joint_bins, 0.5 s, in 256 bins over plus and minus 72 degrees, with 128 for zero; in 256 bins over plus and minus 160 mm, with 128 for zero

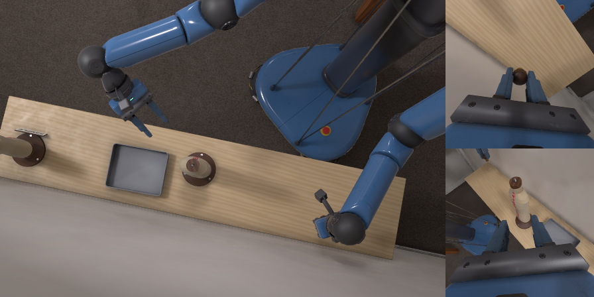R joints 14 45 53 50 -109 84, 652 -191 331, -6 76 -65, 100 8 0, 45. L joints 14 4 107 0 -112 55, 441 309 196, 0 0 -100, -94 35 0, 28. Torso joints 772. Base. Camera 608 40 1389, -5 -7 -100, -78 62 0

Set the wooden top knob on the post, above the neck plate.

128 128 129 128 127 129 123 128 128 129 128 127 128 33 135 128 128 128
